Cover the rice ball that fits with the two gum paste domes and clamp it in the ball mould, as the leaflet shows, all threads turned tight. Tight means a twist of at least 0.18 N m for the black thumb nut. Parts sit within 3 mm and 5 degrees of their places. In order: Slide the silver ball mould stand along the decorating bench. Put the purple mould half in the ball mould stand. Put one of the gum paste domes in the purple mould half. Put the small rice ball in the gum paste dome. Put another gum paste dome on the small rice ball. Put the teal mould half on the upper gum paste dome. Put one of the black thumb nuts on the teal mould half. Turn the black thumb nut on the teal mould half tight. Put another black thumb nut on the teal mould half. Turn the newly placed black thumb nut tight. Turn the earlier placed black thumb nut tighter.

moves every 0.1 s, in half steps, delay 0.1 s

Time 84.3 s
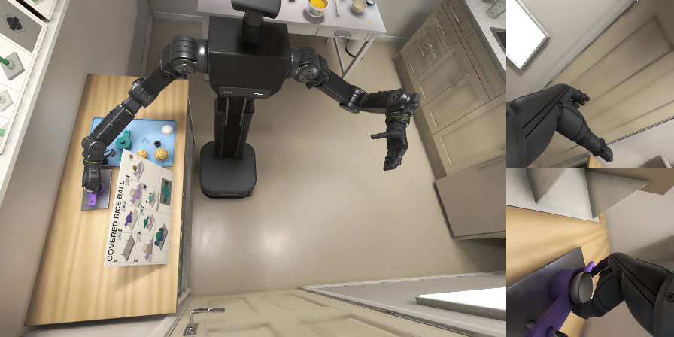C567 R363776329450584482534500406034t513507604i513570605m505537560r492534553l482533548e417717415 L615640325415503448448480583081t513510603i518411604m503411605r489410602l476412586e639694415

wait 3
Rt500501500i500499500
Rt501500500i501500500
Rt500499500i500501500
Rt500498500i500502500
Rt500497500i500503500
Rt500497500i500504500
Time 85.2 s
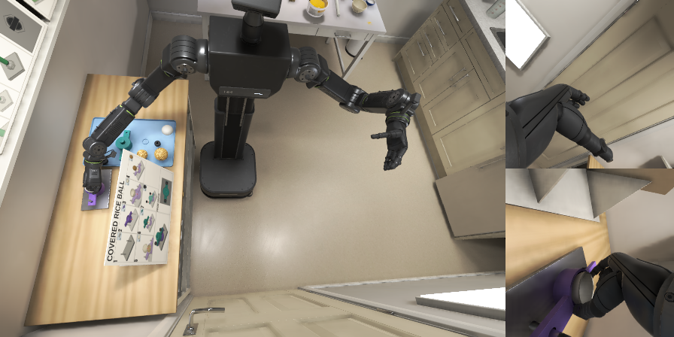C567 R363776329450584482534500406036t512505604i512571605m505537560r492534553l482533548e417717415 L615640325415503448449480583081t513510603i518411604m503411605r489410602l476412586e639694415

Rt501491500i501511500m500500501r500500501l500500501
Rt501491500i501511500m500500502r500500502
Rt501492500i501510499
Rt501499500i501505499l500500501
R500488502i500501500m500500501r500500501
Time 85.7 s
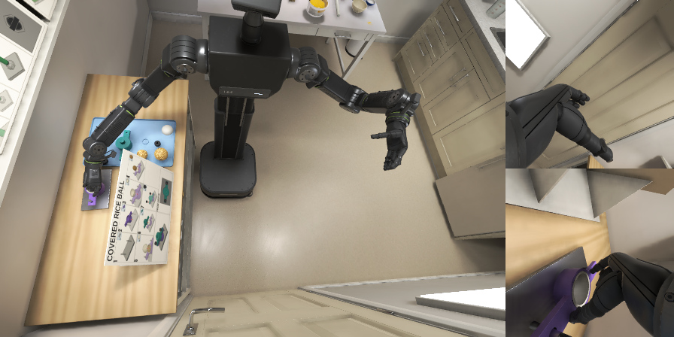C567 R363776329450584482534500406052t512495604i513583605m505537562r492534555l482533549e417718415 L615640325415503448448480583081t513510603i518411604m503411605r489410602l476412586e639694415

R500470502t500507501i500493502
R499444506500498498500t500512501i500486502m500500498r500500498l501501498
R501418510500496498500t500514501i500484501
R506406527500488500500t500499500i500502500m500500501r500500501l500500501
R514412557500478500500t500492499i500508499m500500502r500500502l500500501
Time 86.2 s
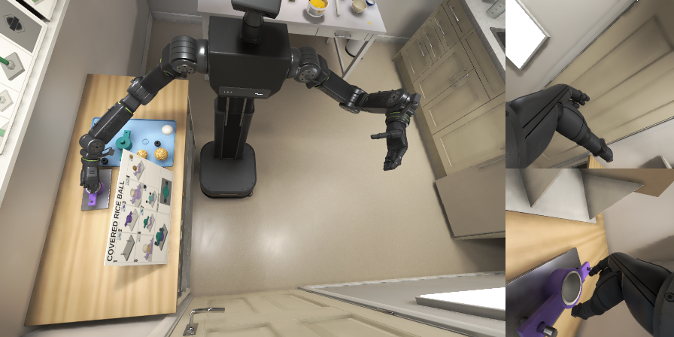C567 R363767330450585481535500406034t513508605i513571606m505537560r492534554l482533548e415715421 L615640325415503448448481583081t513510603i518411604m503411605r489410602l476412586e639694415

R523428584500466500500e492466592
R530446601500458500500i500503499l500500501e503470596
R539462608500454500500
R549474608500454500500
R563486609500454500500
